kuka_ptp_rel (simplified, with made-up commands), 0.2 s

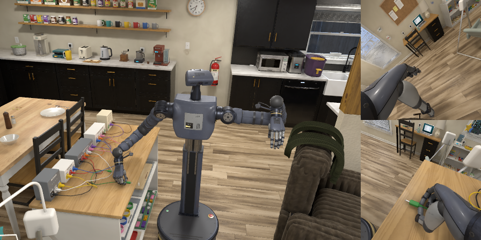R joints -34 30 31 103 74 -57 -24, 319 -425 -4, 0 36 -93, 100 0 0, 0, tips 18 35 106, 19 56 108, 7 43 71, -10 40 64, -21 39 58. L joints 8 88 34 111 90 -95 20, 410 452 472, 0 0 -100, -100 0 0, 96, tips 15 12 123, 21 -106 124, 4 -106 125, -13 -107 122, -28 -104 102. Torso joints 803. Base. Camera 1807 92 1198, -90 -10 -42, -12 99 4

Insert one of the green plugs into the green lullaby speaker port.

R: PTP_REL {A1 -0.39, A2 0.15, A3 0.41, A4 0.79, A5 0.01, A6 -0.28, A7 0.60}
R: GRIP(0.5)
R: SET_thumb({thumb_x -0.1, thumb_y -1.7, thumb_z 1.9})
R: SET_index({index_x 0.0, index_y 1.1, index_z 1.2})
R: SET_middle({middle_x 0.0, middle_y 0.1, middle_z -2.6})
R: SET_ring({ring_x 0.0, ring_y 0.0, ring_z -1.7})
R: SET_little({little_x -0.1, little_y 1.0, little_z -1.7})
L: PTP_REL {A1 0.03, A2 -0.07, A3 0.03, A4 0.01, A5 -0.03, A6 -0.07, A7 -0.02}
